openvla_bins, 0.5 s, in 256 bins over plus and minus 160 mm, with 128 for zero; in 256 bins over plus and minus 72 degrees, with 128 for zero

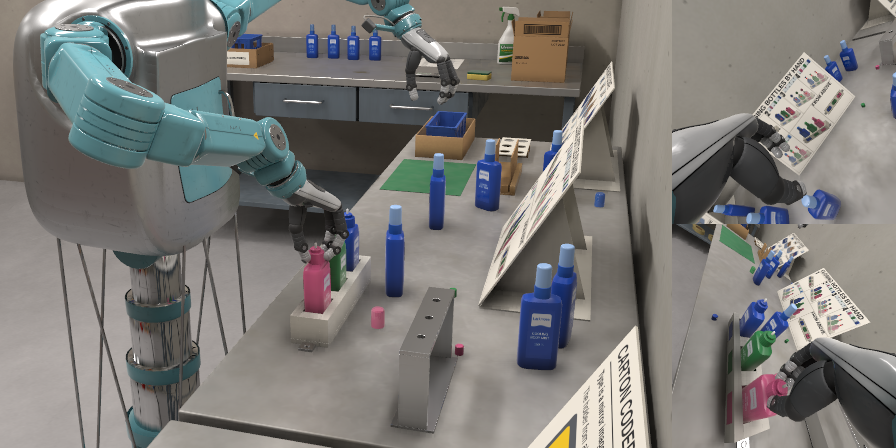R -32 46 1346, 0 94 33, 86 -17 48, 20, tips 15 28 124, 21 64 125, 4 62 125. L 193 -268 1725, 1 94 34, -85 -17 49, 48, tips 15 -15 124, 21 -78 125, 4 -78 125. Base. Camera 649, -1 -94 -34

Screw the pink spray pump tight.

128 128 128 129 222 161 13 128 128 128 128 128 128 128 128 128 128 128 128 128 128 128 128 128 128 128 128 128 128 128 128 128 128 128 128
